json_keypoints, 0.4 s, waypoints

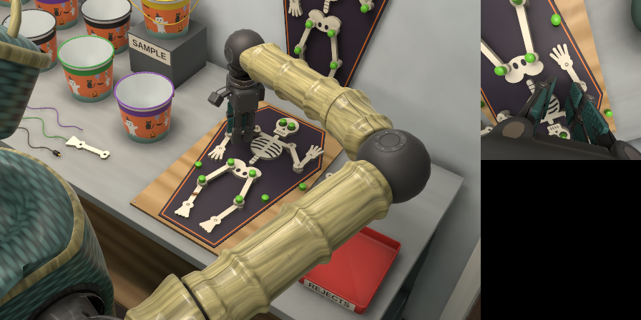R 719 154 63, 0 0 -100, 48 88 0, 28. Camera -102 -589 1057, 53 48 -70, 70 -71 5
{"arm": {"points": [719.2, 153.8, 182.7, 707.9, 133.0, 62.6, 731.0, 175.4, 62.8]}}

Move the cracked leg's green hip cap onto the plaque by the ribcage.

{"arm": {"points": [651.8, 114.0, 183.5, 642.1, 91.7, 63.5, 660.8, 136.2, 63.4]}}
